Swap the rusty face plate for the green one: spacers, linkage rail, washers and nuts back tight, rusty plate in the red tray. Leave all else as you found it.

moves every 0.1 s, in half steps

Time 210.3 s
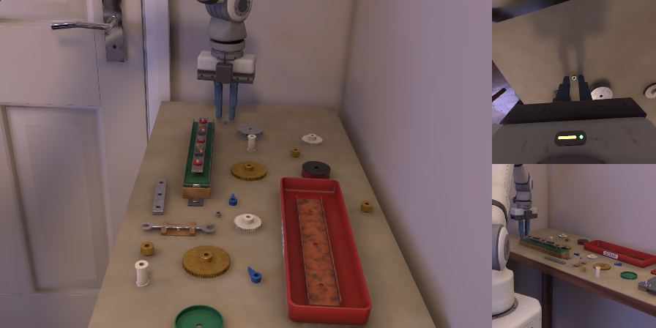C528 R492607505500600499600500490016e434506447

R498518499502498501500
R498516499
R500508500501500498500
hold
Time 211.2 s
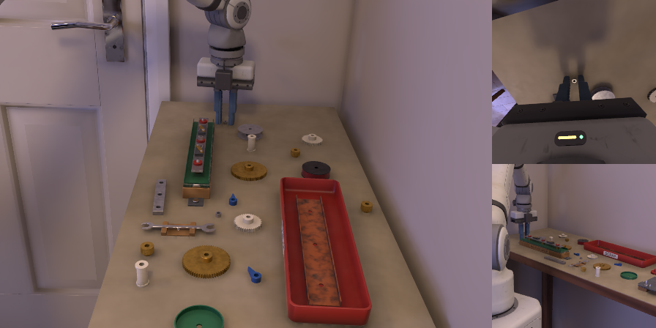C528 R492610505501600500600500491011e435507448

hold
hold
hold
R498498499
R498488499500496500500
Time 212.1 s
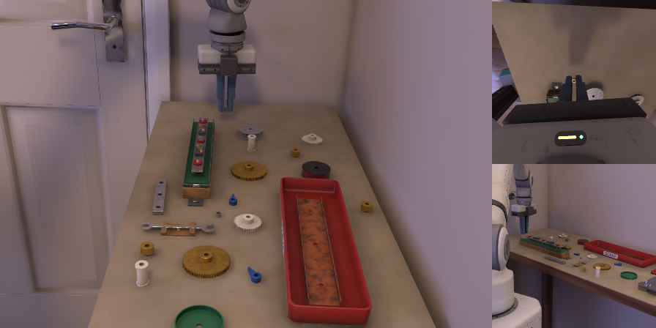C528 R492601505500600500597500523007e433504446

R495448490500404500500
R489458476500400500500
R483472463498398499500
R478488448498398499500
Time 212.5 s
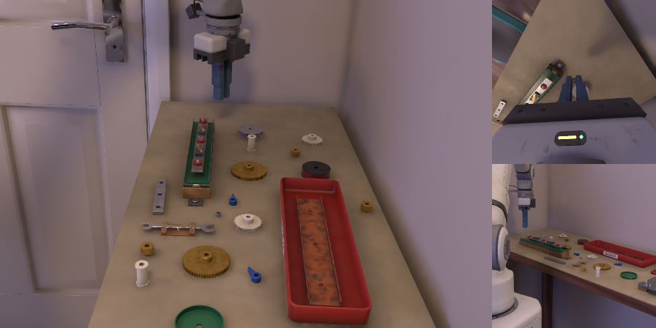C528 R490594499500600500557500582007e429498441

R475496442500398500500
R475500439500398500500
R474500441500398500500
R477500447498408499500
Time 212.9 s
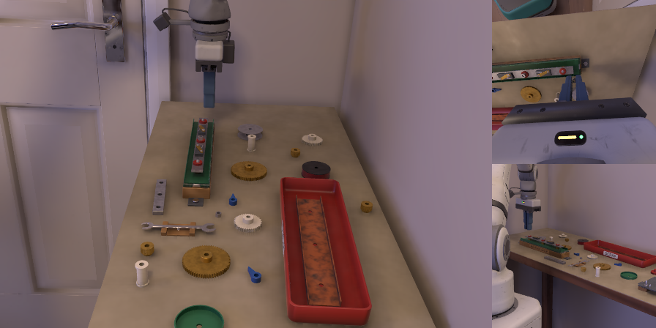C528 R484594486500600500488500599007e424491433

R480502457498424499500
R489510476500448500500
R496518491499470502500
R501516498499486502500
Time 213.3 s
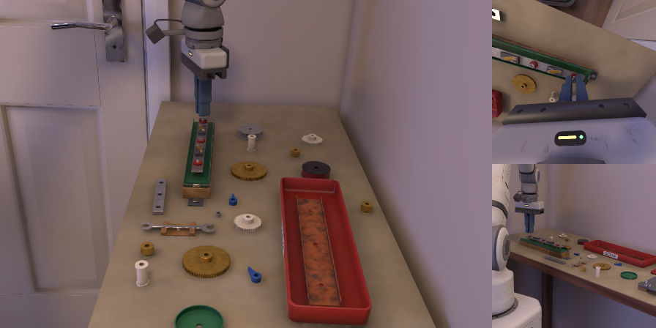C528 R482596482500600500456500590007e423489430

R500506500500496500500
hold
hold
hold
R500502500
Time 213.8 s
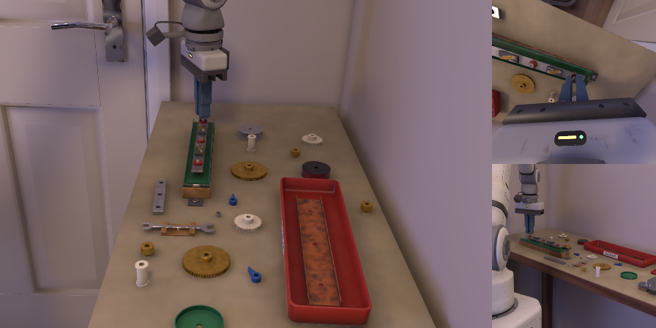C528 R482596482500600500455500589007e423489431

R500506500
R500508500
R500508500
R500504500
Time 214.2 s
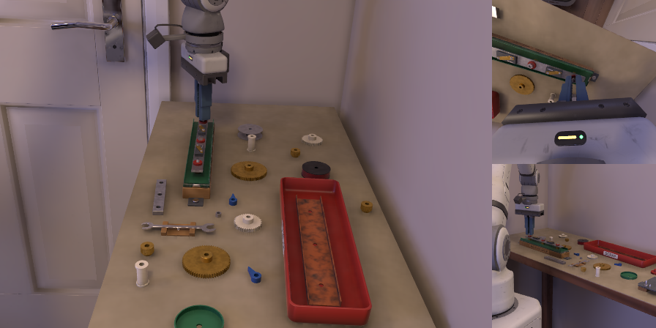C528 R482598482500600500455500589007e424489431

hold
hold
R500502500500550500500
R500502500500600500500
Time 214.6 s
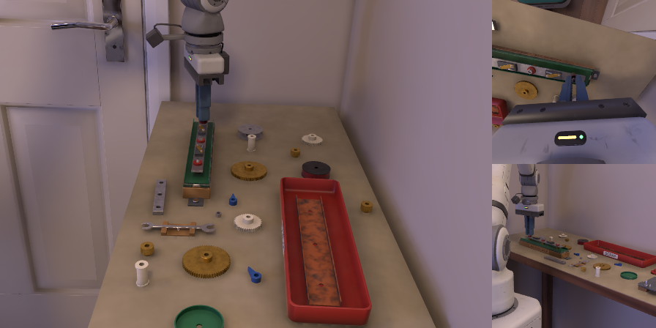C528 R482598482500600500477500597007e424489431

R500502500500622500500
R500502500500622500500
R500502500500624500500
R500502500500624500500
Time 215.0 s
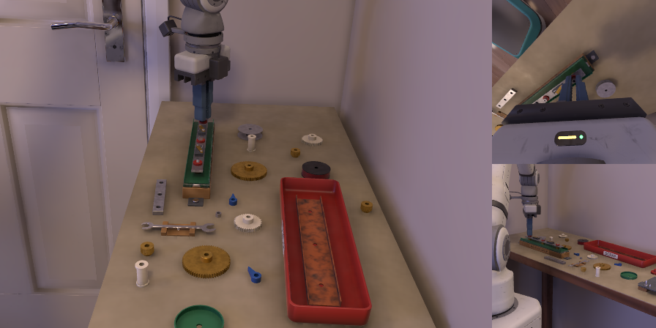C528 R482598482500600500561500579007e424489431

R500502500500624500500
R500502500500624500500
R498502499502624501500
R498502499502624501500
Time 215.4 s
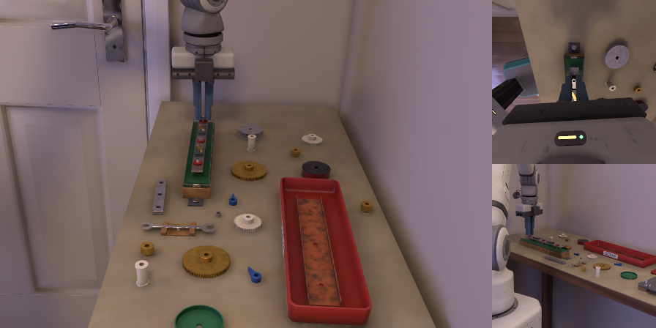C528 R482598482501600500600499501007e423489431

R498502499499624502500
R498502499499624502500
R498502499499622502500
R498502499502622501500
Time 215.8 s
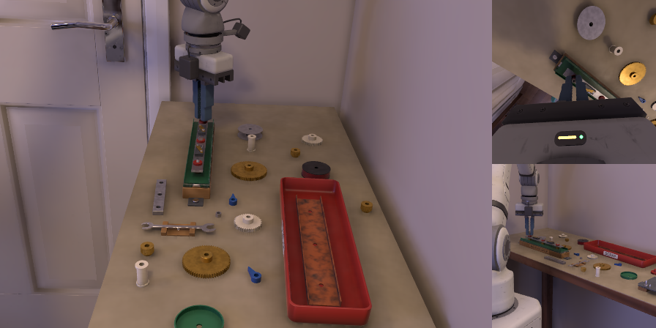C528 R482598482500600500564500423007e424489431

R498502499502624501500
R498502499502624501500
R498500499499624502500
R498500499499624502500
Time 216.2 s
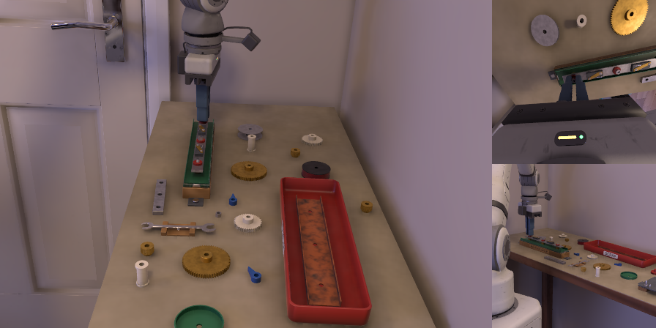C528 R482598482500600500480500402007e424489431

R498498499502624501500
R497498501502624501500
R497498501500624500500
R497498501500624500500
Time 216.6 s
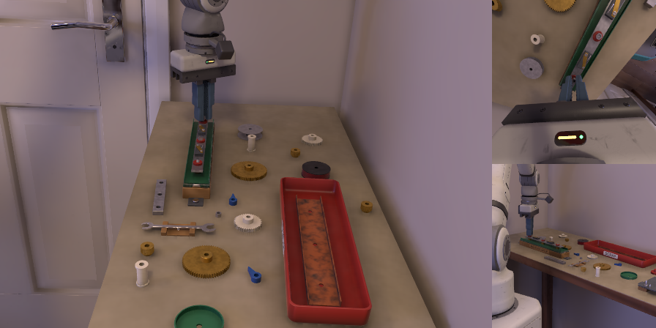C528 R482598482500600500411500454007e424489431

R497498501500624500500
R499498502502624501500
R499498502502624501500
R499498502500616500500
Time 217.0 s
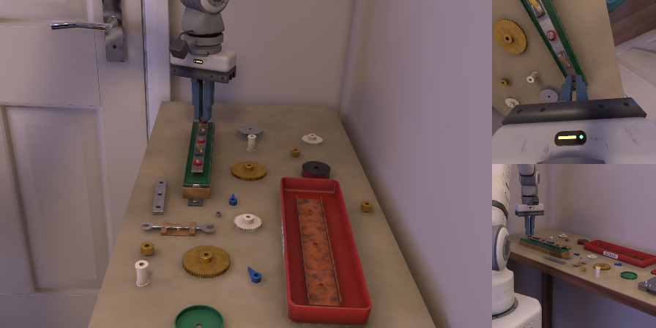C528 R482598482500600500409500541007e424489431

R500498500500574500500
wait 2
R500498500500500500500
hold
R500498500500500500510
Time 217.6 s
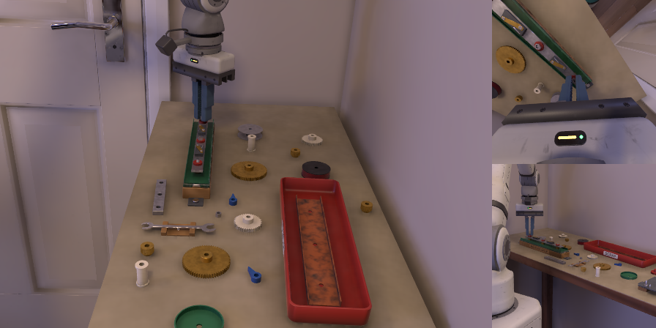C528 R482598482500600500420500560007e424489431

R500498500500494500506
R500498500500484500500
R500498500500462500500
R500500500500438500500
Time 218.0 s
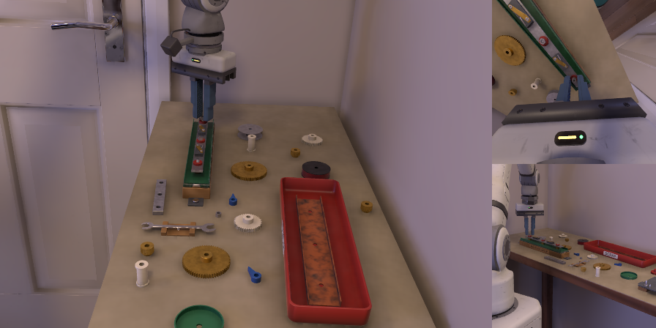C528 R482598482500600500410500543013e424489431

R498500499500414500500
R498500499500396500500
R500498500500386500500
R500500500500384500500
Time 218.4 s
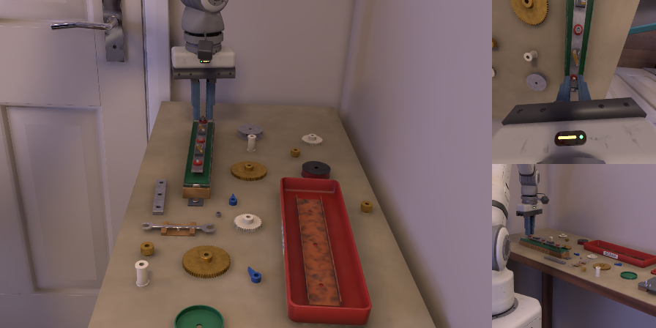C528 R482598482500600500405500470013e424489431

R500500500500384500500
R500500500500382500500
R500500500500382500500
R500500500500384500500
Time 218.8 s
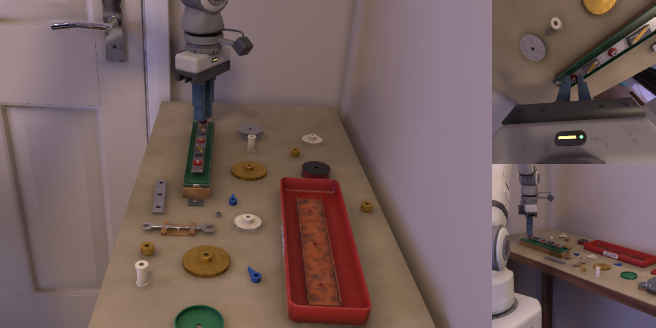C528 R482598482500600500460500409013e424489431

R500500500500384500500
R500500500500384500500
R500500500500384500500
R498500499500384500500
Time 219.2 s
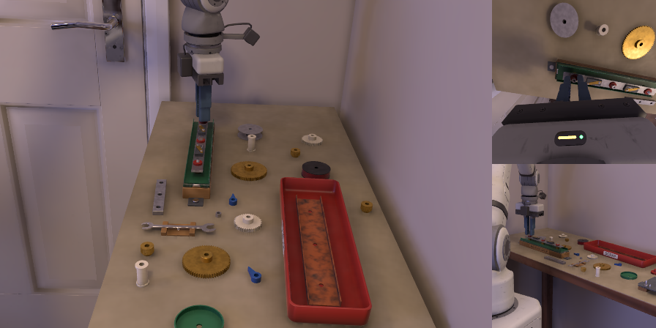C528 R482598482500600500541500409013e424489431

R498500499500384500500
R500498500500384500500
R500498500500384500500
R500500500500384500500
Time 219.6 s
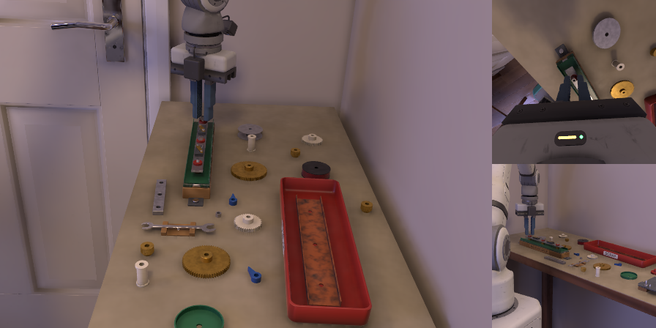C528 R482598482500600500595500470013e424489431

R500500500500384500500
R500500500501384498500
R500500500501384498500
R498500499500384500500
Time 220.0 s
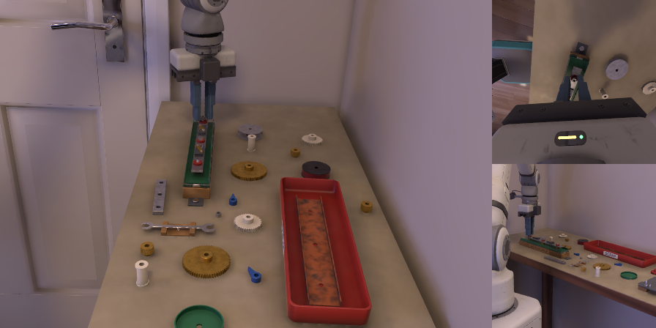C528 R482598482500600500586500551013e424489431

R500500500498384499500
R500500500500384500500
R500500500500382500500
R500500500500390500500
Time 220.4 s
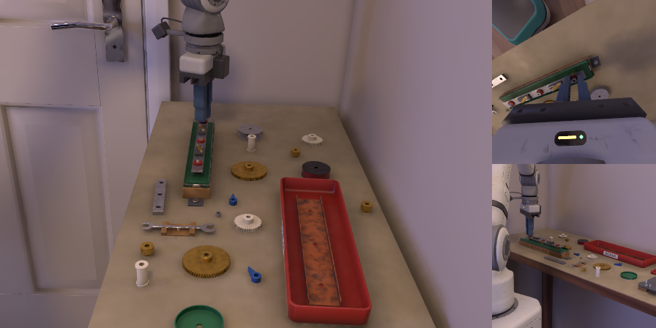C528 R482598482500600500520500598013e424489431

R500500500501430498500
hold
R500498500500496500500
hold
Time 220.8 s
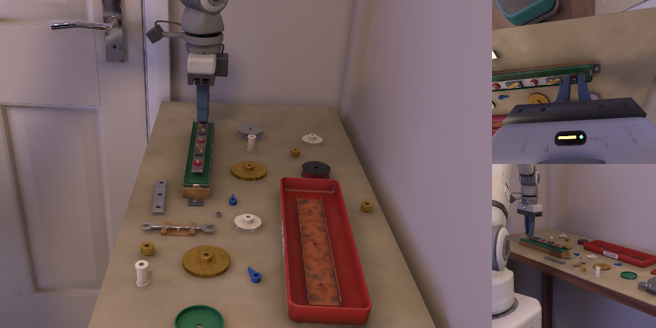C528 R482598482500600500499500600013e424489431

hold
R498500499500506500487
R498500499500516500500
R500500500500538500500
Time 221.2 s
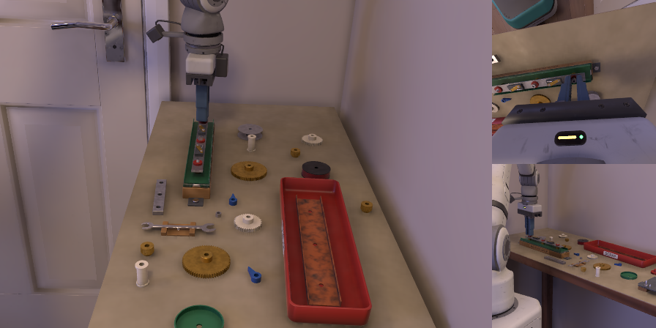C528 R482598482500600500507500600008e424489431

R500500500500562500500
R500500500500588500500
R501500498500606500500
R501500498500614500500
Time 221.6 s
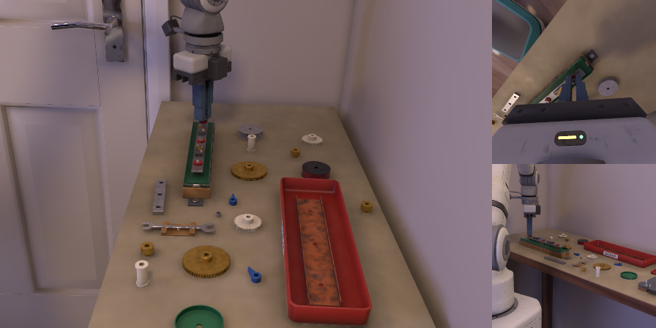C528 R482598482500600500567500575007e424489431

R501500498500616500500
R499500497500616500500
R499500497500616500500
R499500497500616500500
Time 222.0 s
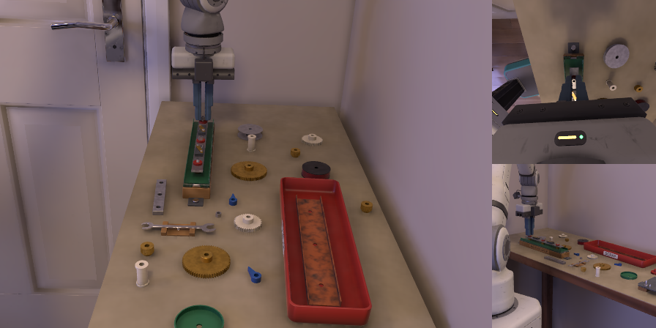C528 R482598482500600500599500511007e423489431

R499500497499616502500
R499500497499616502500
R498500499500616500500
R498500499500618500500
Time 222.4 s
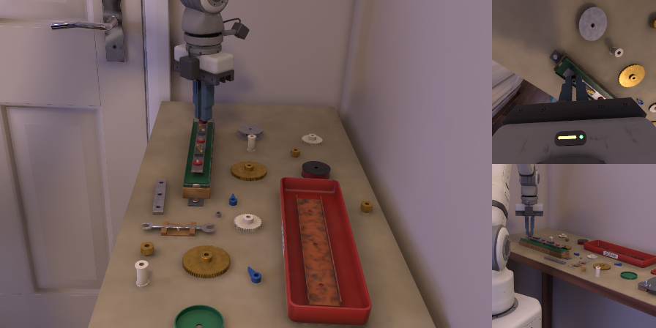C528 R482598482501600500567500426007e424489431

R498500499502618501500
R498500499502616501500
R498500499499616502500
R498500499499616502500
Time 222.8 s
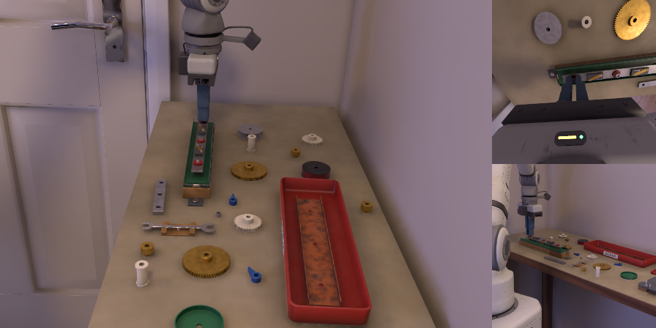C528 R483598482500600500499500400007e424489431

R497500501502616501500
R497500501502616501500
R497500501500616500500
R497500501500616500500
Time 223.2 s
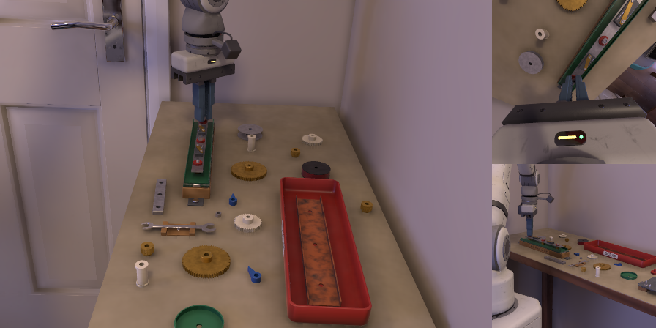C528 R482598482500600500419500442007e424489431

R497500501502616501500
R497500501502616501500
R499500502500616500500
R499500502500616500500
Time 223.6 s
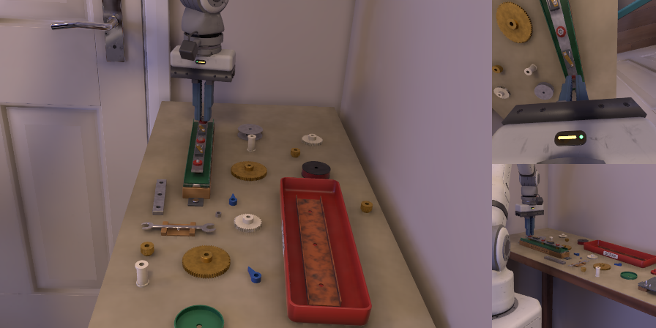C528 R482598482500600500402500522007e424489431

R499500502500610500500
R499500502500570500500
R499500502500528500500
hold
